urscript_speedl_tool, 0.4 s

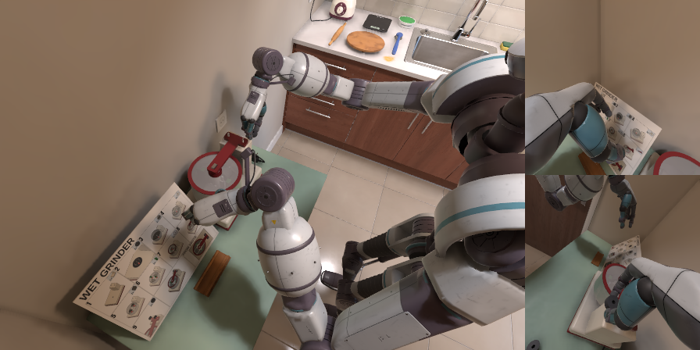R -2 722 723, 0 100 1, -52 1 -86, 12, tips 21 36 152, 23 82 154, 9 56 79. L -136 666 367, -36 82 45, 80 2 60, 45, tips 21 -13 153, 21 -103 155, 9 -54 93. Base. Camera 1030, 4 81 59, 100 -4 0

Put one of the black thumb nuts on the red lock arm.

speedl(in_tool([-0.084, 0.020, 0.027, 0.00, 0.01, -0.17]), a=5) # right
rq_move(255) # right
set_thumb([0.000, 0.000, 0.000]) # right
set_index([0.000, 0.000, 0.000]) # right
set_middle([0.000, 0.000, 0.000]) # right
speedl(in_tool([0.000, 0.000, 0.000, 0.00, 0.00, 0.00]), a=5) # left
rq_move(158) # left
set_thumb([0.000, 0.000, 0.000]) # left
set_index([0.000, 0.000, 0.000]) # left
set_middle([0.000, 0.000, 0.000]) # left
set_base([0.000, 0.000, 0.000])
